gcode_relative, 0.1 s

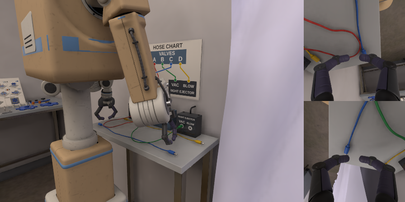R 296 -213 938, 10 -27 -96, 92 39 -1, 22, tips 0 -20 130, 0 19 130. L 245 259 937, 4 23 -97, -98 19 0, 21, tips 0 19 130, 0 -19 130. Base. Camera -220 -663 1257, 65 73 -21, 75 -67 0

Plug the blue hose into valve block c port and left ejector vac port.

T1 G91 G1 X-5.3 Y-3.0 Z-3.8 A-0.1 B-0.3 C-3.9 S21.5
T2 G91 G1 X-6.3 Y7.2 Z-3.6 A-0.7 B0.1 C4.1 S21.6
